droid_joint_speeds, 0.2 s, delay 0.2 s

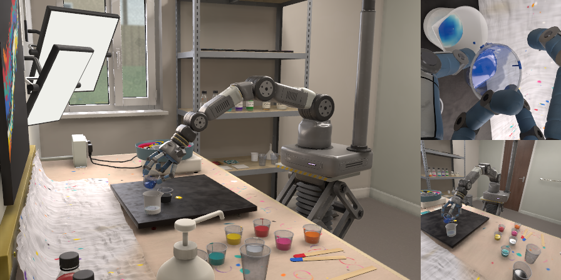R joints 8 67 53 0 19 51, 685 -94 147, 66 -10 -74, 35 -84 42, 43, tips 0 -28 123, 50 0 123, 0 29 125, 17 0 79. Torso joints 236. Camera 1274 1050 487, -57 -80 -17, -81 58 0

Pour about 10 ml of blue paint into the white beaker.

[-0.06, -0.14, 0.32, -0.01, -0.21, 0.64, 0.77, 0.000, 0.000, 0.000, 0.000, 0.000, 0.000, 0.000, 0.000, 0.000, 0.000, 0.000, 0.000, 0.000]
